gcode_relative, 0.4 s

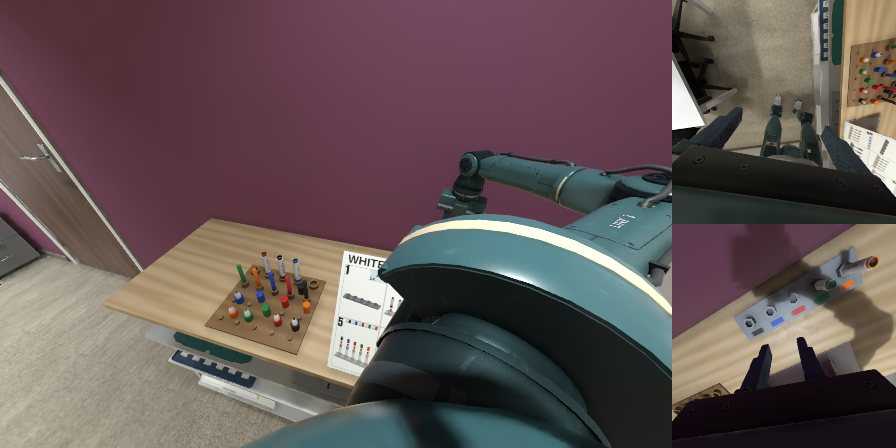R 139 -697 215, 1 0 -100, -99 -12 -1, 36. L 393 140 443, 0 0 -100, 0 -100 0, 110. Base. Head -52 36. Camera 83 -69 626, 50 -64 -59, -79 -62 0

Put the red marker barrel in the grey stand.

T1 G91 G1 X88.3 Y66.8 Z-10.2
